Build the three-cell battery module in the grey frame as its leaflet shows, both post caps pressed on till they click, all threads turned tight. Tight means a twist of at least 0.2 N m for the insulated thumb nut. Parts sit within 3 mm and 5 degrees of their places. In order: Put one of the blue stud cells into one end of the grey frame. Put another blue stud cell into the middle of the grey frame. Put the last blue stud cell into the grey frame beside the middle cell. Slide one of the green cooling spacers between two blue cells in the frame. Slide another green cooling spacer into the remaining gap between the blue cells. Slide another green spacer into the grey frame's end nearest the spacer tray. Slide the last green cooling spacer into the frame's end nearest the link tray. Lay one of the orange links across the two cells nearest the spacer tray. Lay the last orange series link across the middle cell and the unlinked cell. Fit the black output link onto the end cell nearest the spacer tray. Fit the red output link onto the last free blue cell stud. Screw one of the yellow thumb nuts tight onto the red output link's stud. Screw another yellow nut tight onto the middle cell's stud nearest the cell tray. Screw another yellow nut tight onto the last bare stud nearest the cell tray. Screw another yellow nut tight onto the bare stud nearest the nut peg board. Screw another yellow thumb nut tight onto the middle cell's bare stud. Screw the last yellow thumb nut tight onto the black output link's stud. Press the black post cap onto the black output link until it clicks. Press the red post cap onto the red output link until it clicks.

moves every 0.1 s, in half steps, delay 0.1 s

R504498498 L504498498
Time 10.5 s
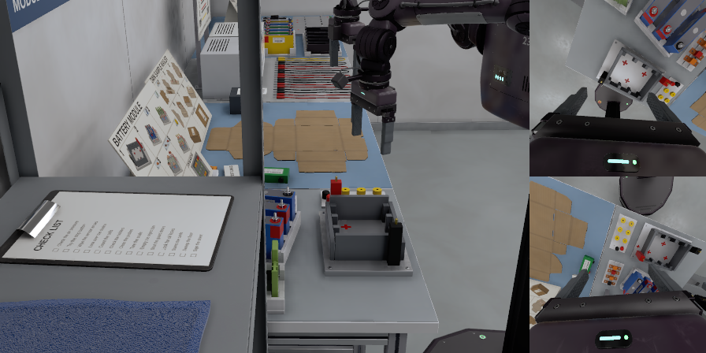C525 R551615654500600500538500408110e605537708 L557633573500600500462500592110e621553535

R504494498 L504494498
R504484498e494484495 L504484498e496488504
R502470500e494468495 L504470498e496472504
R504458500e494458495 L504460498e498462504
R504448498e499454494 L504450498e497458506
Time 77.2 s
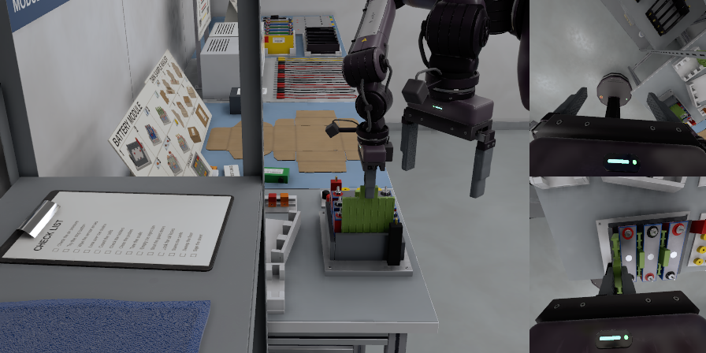C525 R557666571500600500503500600012e573559633 L563601459500600500438500578110e635521441

R504530498
R504534498
R502540500
R502536500
R502530500
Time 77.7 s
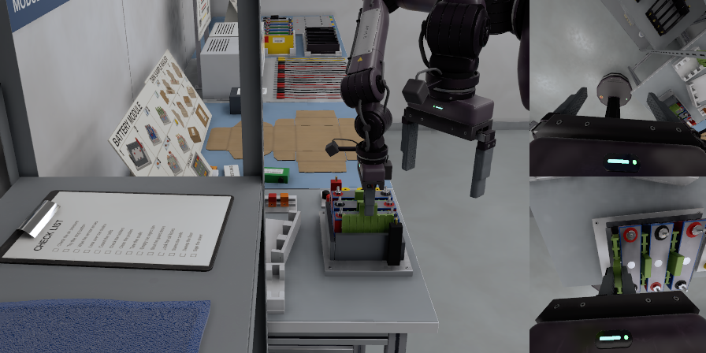C525 R557676571500600500503500600012e569560630 L563601459500600500438500578110e635521441

R502520500
R502510500
R502504500
hold
hold
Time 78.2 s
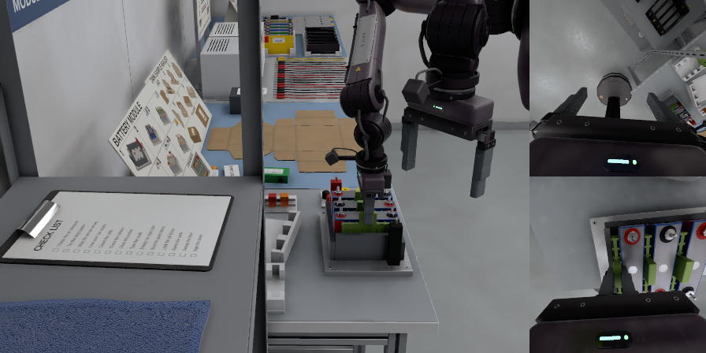C525 R557680571500600500503500600012e566562627 L563601459500600500438500578110e635521441

R502500500500500500510
hold
hold
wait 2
R504492500
R502482500
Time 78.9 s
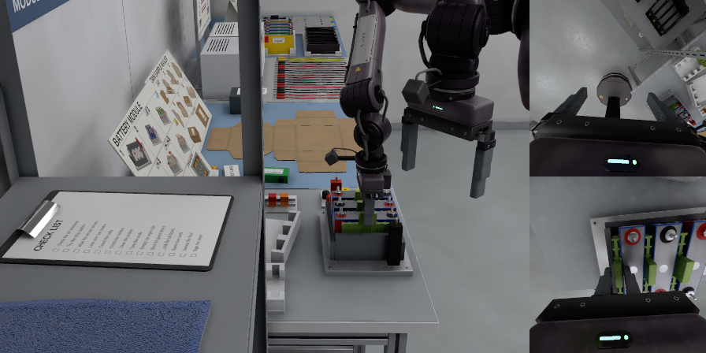C525 R557680571500600500503500600022e566562627 L563601459500600500438500578110e635521441

R498460498500502500500
R491442493500508500500
R467442485500520500500
R440454478500534500500
R411472467500550500500
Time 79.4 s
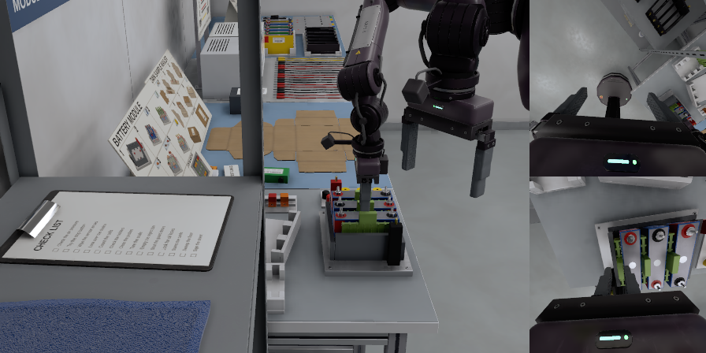C525 R553669569500600500511500599022e569560630 L563601459500600500438500578110e635521440

R391490459500560500506
R384498454502566500500
R382498454502568500500
R384496454500566500500
R386496457500566502500e446508414
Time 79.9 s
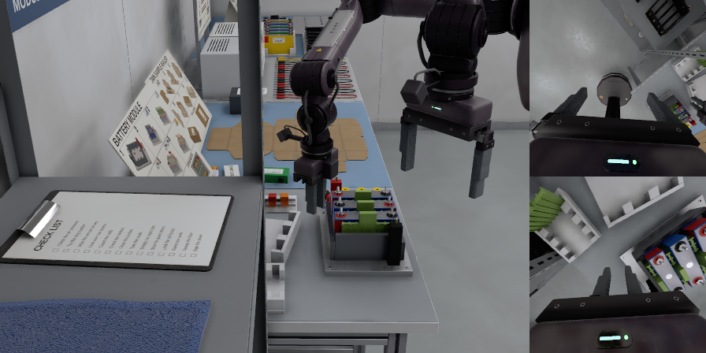C525 R519666557501600500568499573028e552564612 L563602459500600500438500578110e635521440

R383496458500568502500
R382496456500566502500
R395500460502560502500
R405500465502554502500e468512374
R422500472500546502500e478506377
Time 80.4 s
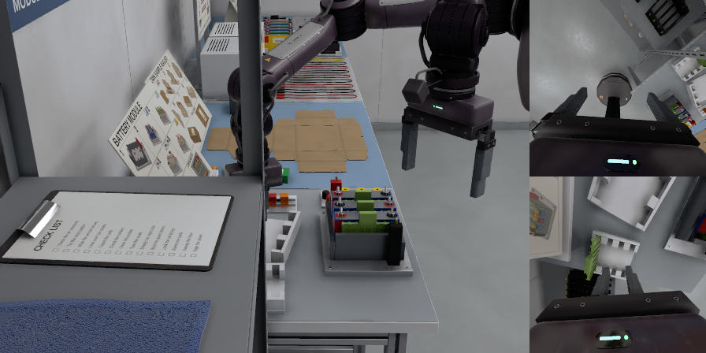C525 R490666546501600500597499525028e543567590 L563601459500600500438500578110e636521440

R440498480500534502500e495516385
R467502489500520502500
R490504497
R502502502502502502500
hold
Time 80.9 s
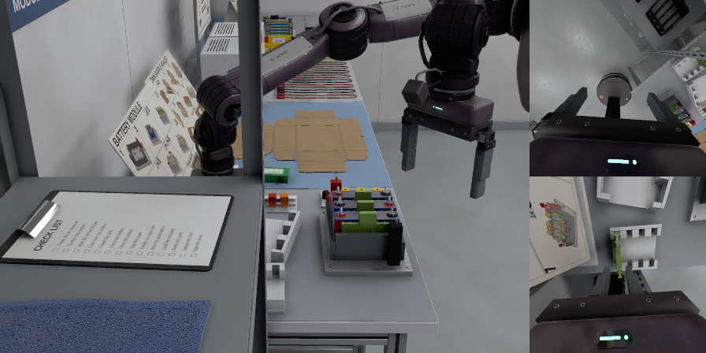C525 R476667541501600500600499498028e541570567 L563601458500600500438500578110e636521440

hold
hold
R508498501
hold
R510498501
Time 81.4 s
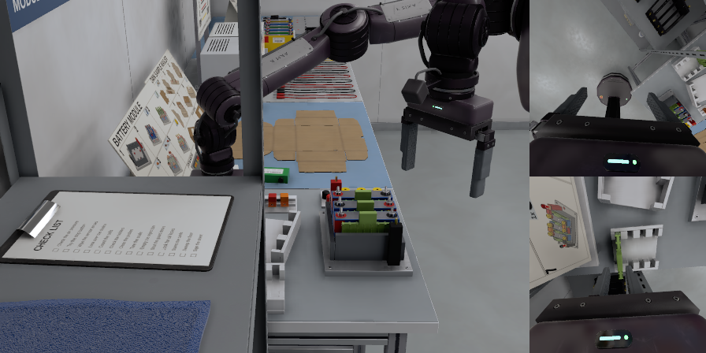C525 R475667541500600500600500497028e541570566 L563601459500600500438500578110e636521440

R514502501
R516512502
R512530503
R508542501498500502500
R506548499
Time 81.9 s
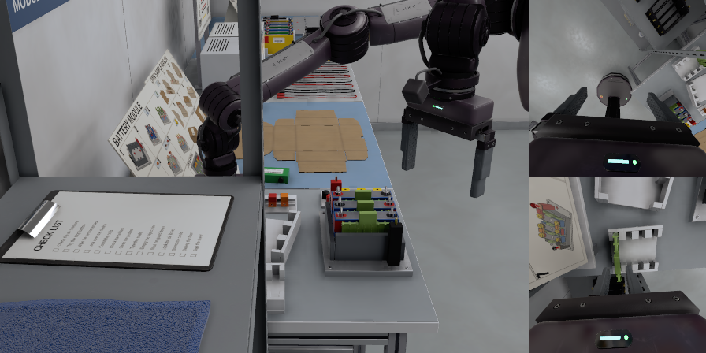C525 R477671541500600500600500497028e541572566 L563601459500600500438500578110e636521440

R506542501
R508526501
R508508501
R510500501
hold
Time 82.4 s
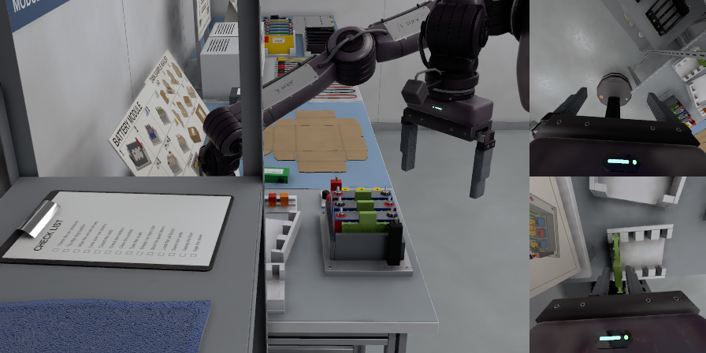C525 R476681541500600499600500498028e544580558 L563601459500600500438500578110e636521440

hold
R508496503500500500479
hold
R510496499
hold
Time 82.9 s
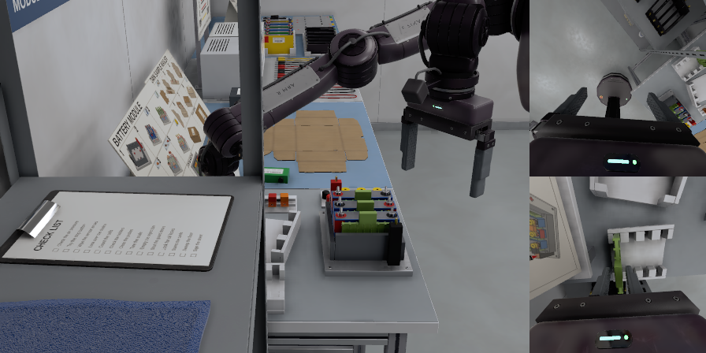C525 R476682541500600499600500498028e545581557 L563601459500600500438500578110e636521441

R512496503
hold
hold
hold
hold
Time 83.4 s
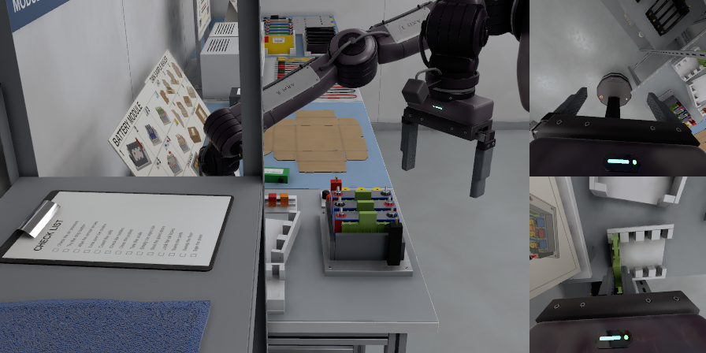C525 R476682541500600499600500498012e545581558 L563601459500600500438500578110e636521440

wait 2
R510490501
R510480501
R510456503
R514430505
R525404514500494500500
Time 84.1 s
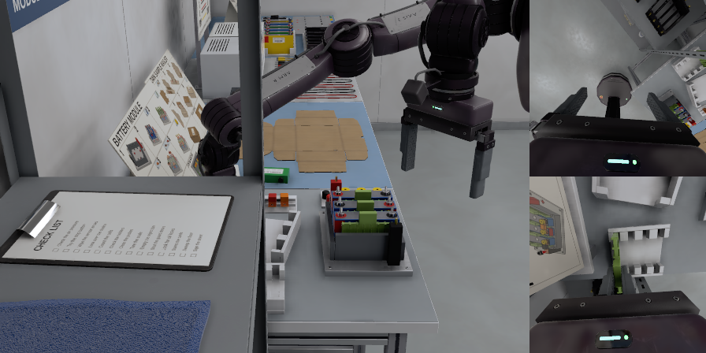C525 R476673541500600500600500498012e542573567 L563601459500600500438500578110e636521440

R537392528500484500500
R554404541500474498500
R567422551500466498500
R579438560500460498500
R593456575500452498500
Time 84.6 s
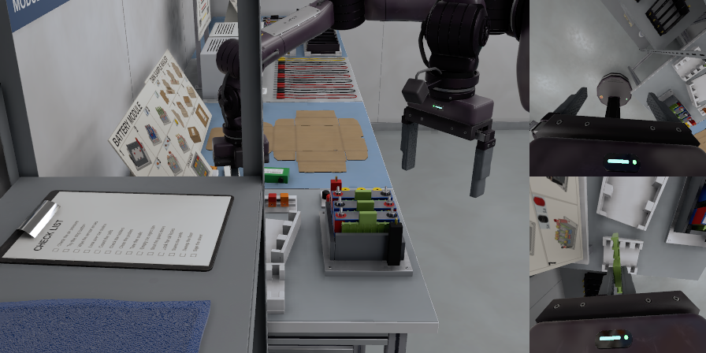C525 R488651551499600499598501520012e543561593 L563601459500600500438500578110e636521440

R602474584500446498500
R606488589500444498500
R608498587500444498500
R606500587500444498500
R606500587500444498500
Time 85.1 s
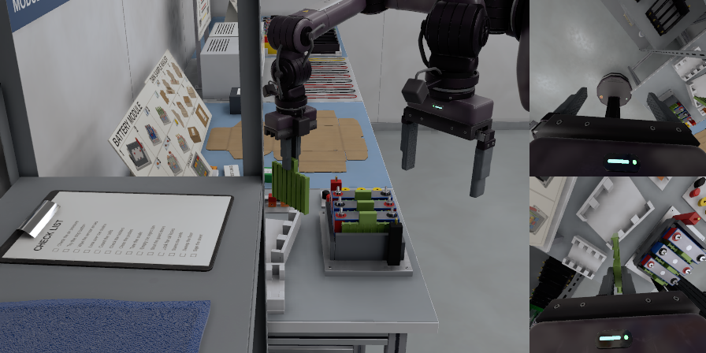C525 R516646575499600499575501566012e563559625 L563601459500600500438500578110e636521440

R606500585500446498500
R606500587500446498500e609466555 Le493502505
R604498587500444500500e607432537
R600498586500446500500e610430525
R593504579500450500500e603450512
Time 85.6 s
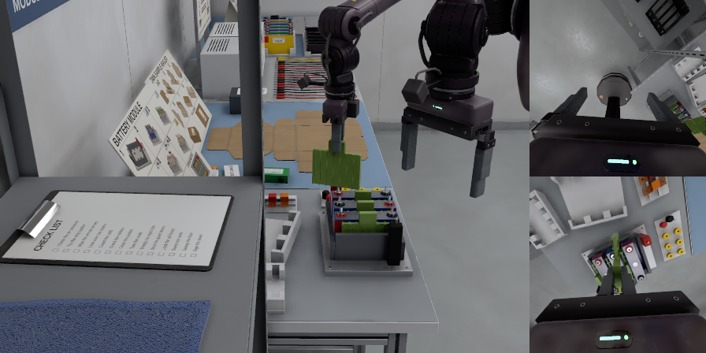C525 R544647600500600500531500595012e594552642 L563601459500600500438500578110e635521440

R578516564500458500500e582468504
R554532543500472500500
R530534525500484498500
R513522511
R504508502
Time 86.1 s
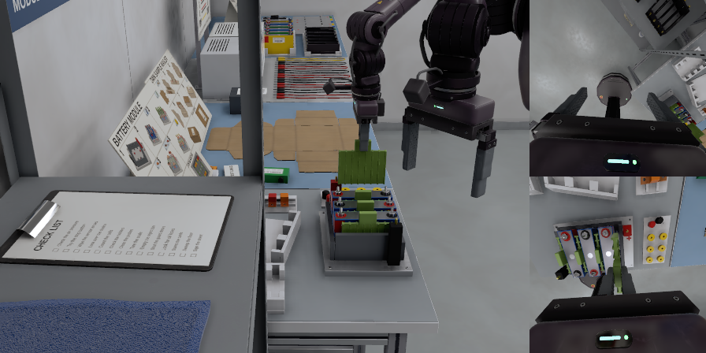C525 R559653613501600500503500600012e613543644 L563601459500600500438500578110e635521441

hold
R506498499500500502500
hold
hold
hold
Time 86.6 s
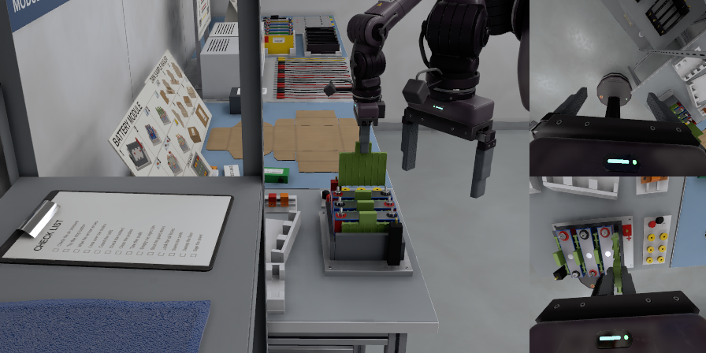C525 R560654613500600500503500600012e613543644 L563601459500600500438500578110e635521441

R498502500
R496506498
R498510498502498502500
R502516498
R504524498500500500500
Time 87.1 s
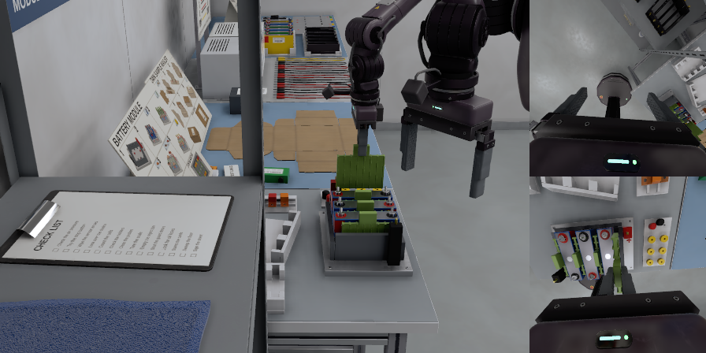C525 R558657613500600500502500600012e611544644 L563601459500600500438500578110e635521441

R504532500
R502538500e478518502
R504540500
R502536500
R504532500
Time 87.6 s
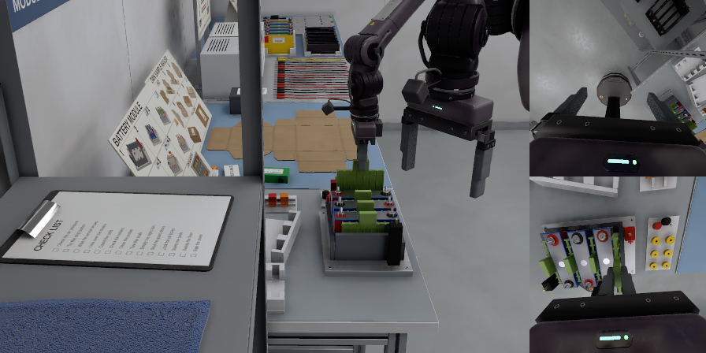C525 R559667613500600500503500600012e606547644 L563601459500600500438500578110e635521441

R504534500
R502540498
R502536498
R502530500e476520496
R502520500
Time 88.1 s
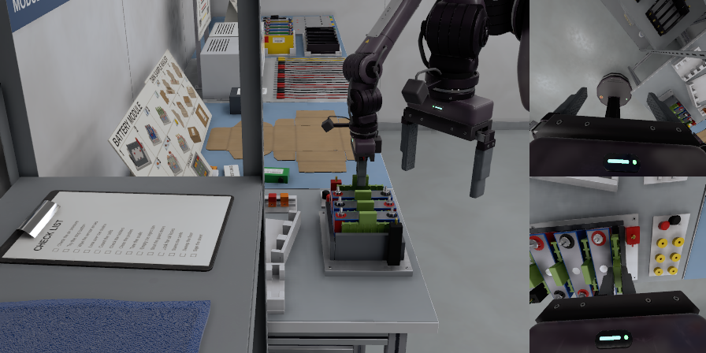C525 R559678613500600500503500600012e597551643 L563602459500600500438500578110e635521441

R502510500
R502504498
hold
hold
R502500500500500500510
hold
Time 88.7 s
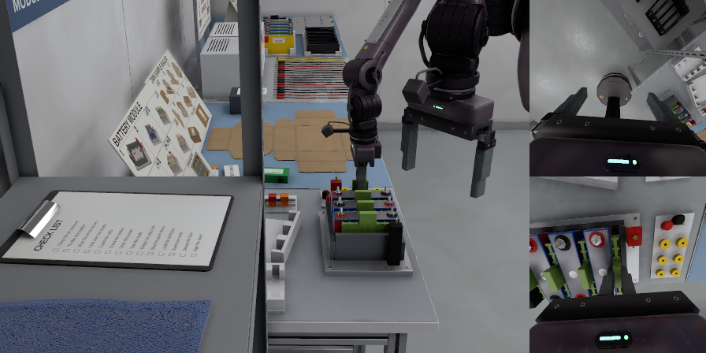C525 R559680613500600500503500600012e596552643 L563601459500600500438500578110e635522441

hold
hold
hold
hold
hold
R502494500
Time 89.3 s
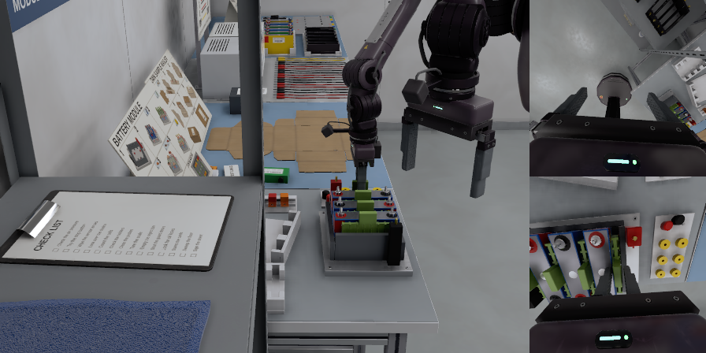C525 R559680613500600500503500600022e596552643 L563601459500600500438500578110e635522441

R502484500
R504466498
R506448499
R504442500e536486505
R504444500
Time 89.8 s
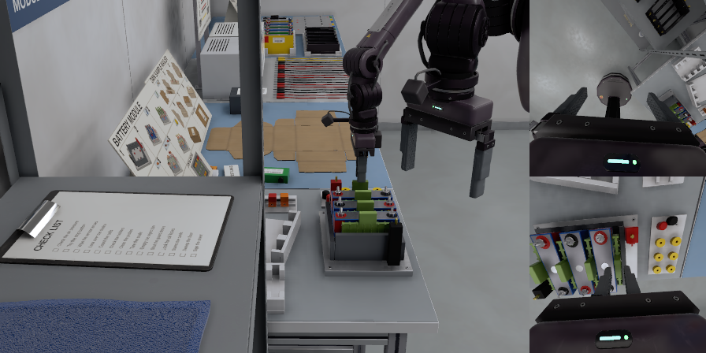C525 R558671613500600500503500600022e601549644 L563601459500600500438500578110e635522441

R502460500
R502480500
R502492500
hold
hold
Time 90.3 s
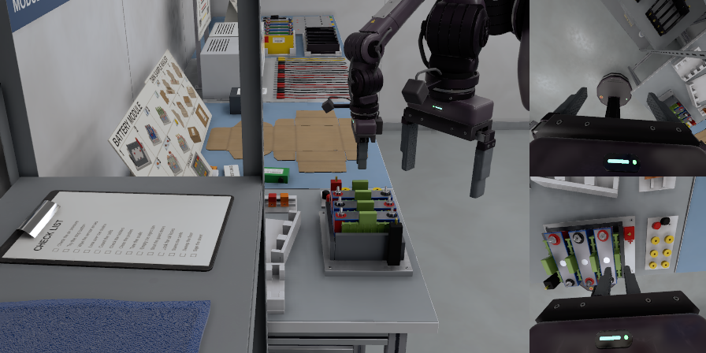C525 R558664613500600500503500600022e607547644 L563601459500600500438500578110e635521441

hold
hold
hold
B499498499
B497491497
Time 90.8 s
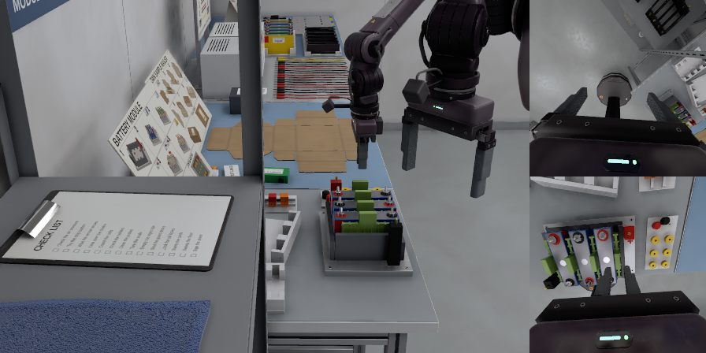C525 R559664613500600500503500600022e607547645 L563601459500600500438500578110e635521441

B493481493
B489472489
B486464485
B484458483
B482454481
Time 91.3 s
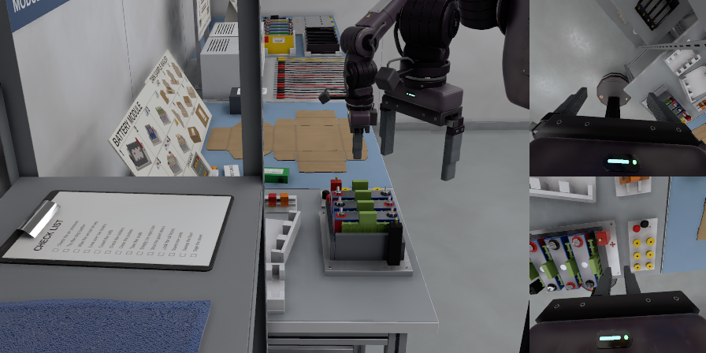C525 R557664635500600500508500600022e607547664 L554601481500600500442500581110e626521459

B481452480
B481453481
B482455482
B484459483
B486465485
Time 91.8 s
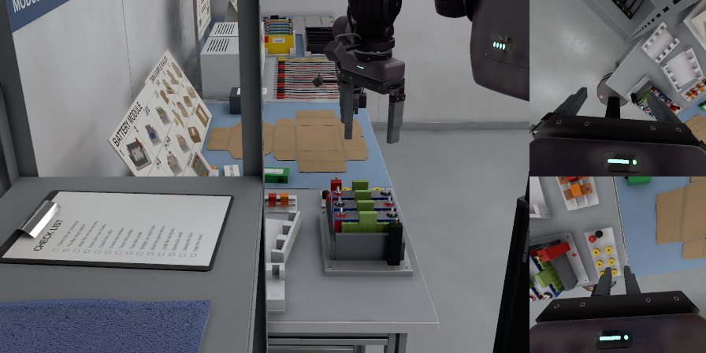C525 R557664669500600500515500599022e608547694 L543601516500600500448500585110e613521488

B490474489
B493482493
B497491497
hold
hold
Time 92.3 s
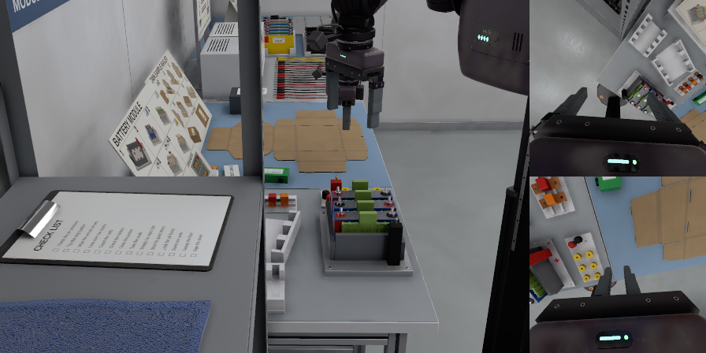C525 R557664680500600500517500599022e609547704 L540601527500600500450500586110e609521498

hold
hold
hold
hold
hold
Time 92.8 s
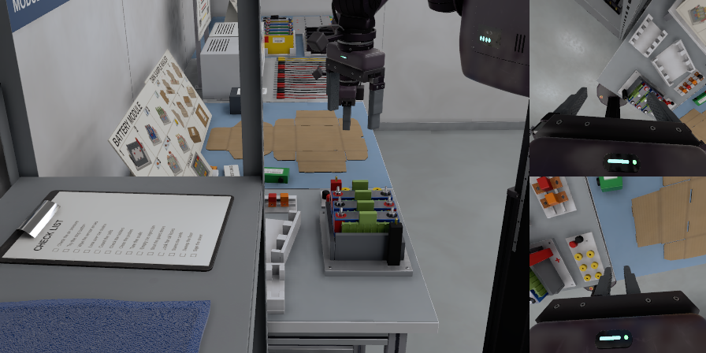C525 R557664680500600500517500599022e609547704 L540601527500600500450500586110e608521499

hold
hold
R499498494
R489498491500498500500
R470500477500496500500
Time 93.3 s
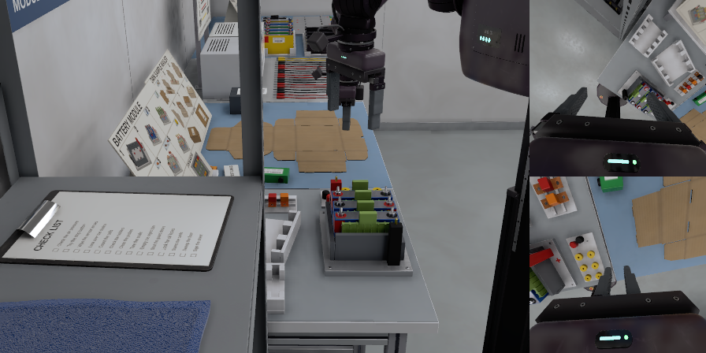C525 R556664679500600500516500599022e608547704 L540601527500600500450500586110e609521499

R450500461500492500513
R425504442500488500500
R409512429500488500500e389542485
R403532422500488500500e378548472
R403552424500486502500
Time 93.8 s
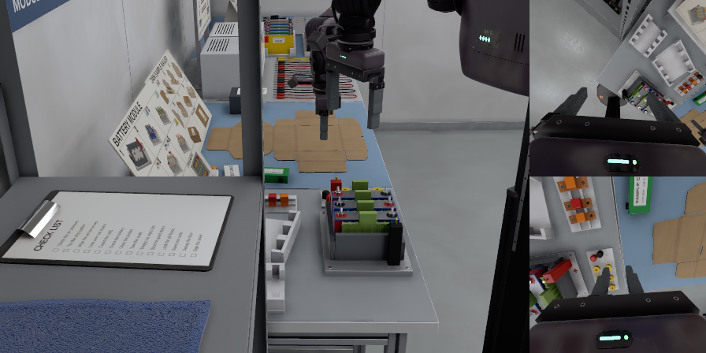C525 R537667665500600500508500600034e589554703 L539601527500600500450500586110e608521499

R409570429502486502500
R418578432502488500500
R437566448500490500500
R457548464500494502500
R482524482
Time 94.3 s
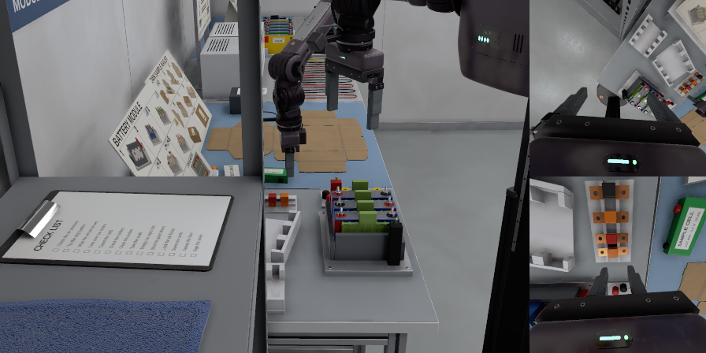C525 R514686647501600501497500600035e557566686 L539602527500600500450500586110e609521498

R498506496500498502500
hold
R502498500 L504498500
hold
hold
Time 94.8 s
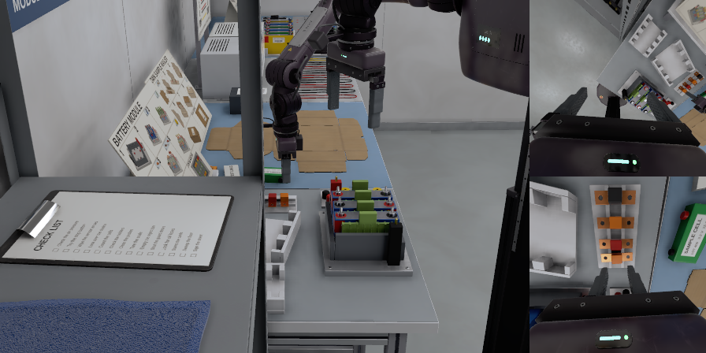C525 R512688646500600500496500600035e554568682 L540601527500600500450500586110e609521498

R498504498500504500500
R496510498500506500500
R498526498500504500500
R502542498
R502550500500502502500
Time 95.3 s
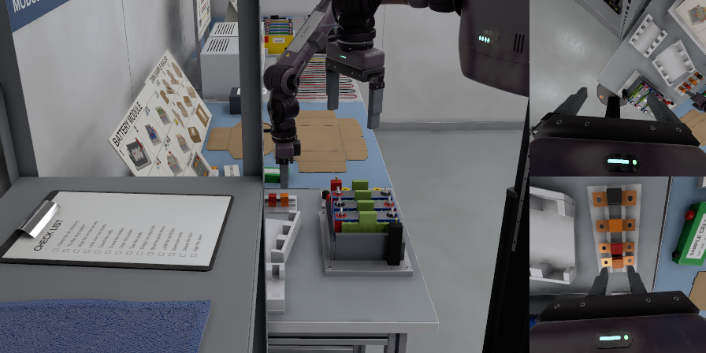C525 R511694646501600500499500600035e551571679 L540601527500600500450500586110e609521498

R502548500
R502532498
R502514498
hold
R504498500
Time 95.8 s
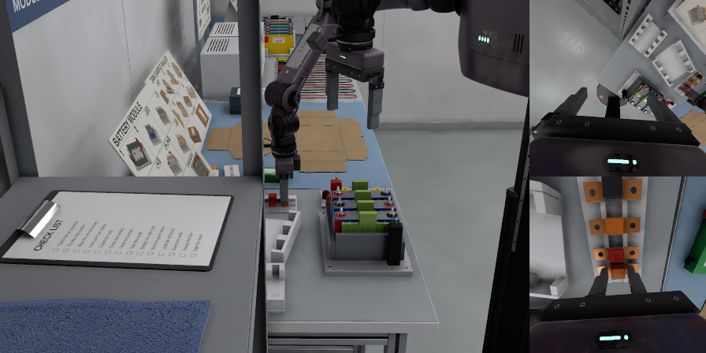C525 R511702646500600500499500600035e550575675 L539601527500600500450500586110e609521498

R502498500500500500479
hold
hold
R504498498
R504498498
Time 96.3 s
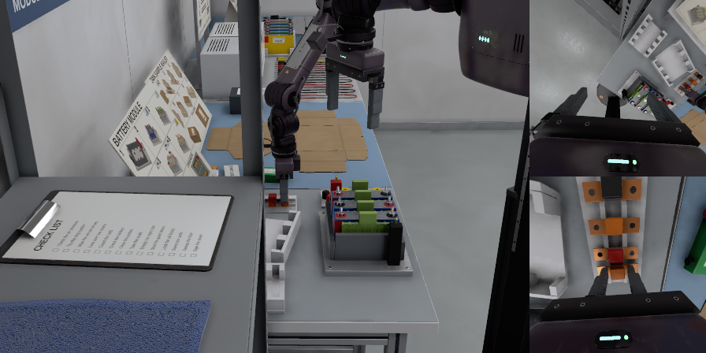C525 R511702646500600500499500600029e549575675 L539601527500600500450500586110e609521499

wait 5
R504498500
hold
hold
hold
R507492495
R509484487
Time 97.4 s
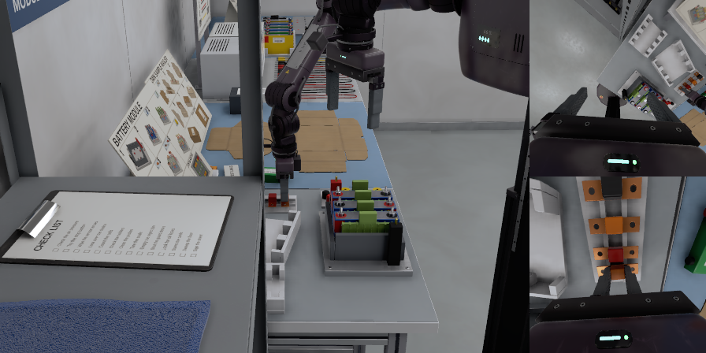C525 R512702645500600500499500600024e550575676 L539601527500600500450500586110e609521499

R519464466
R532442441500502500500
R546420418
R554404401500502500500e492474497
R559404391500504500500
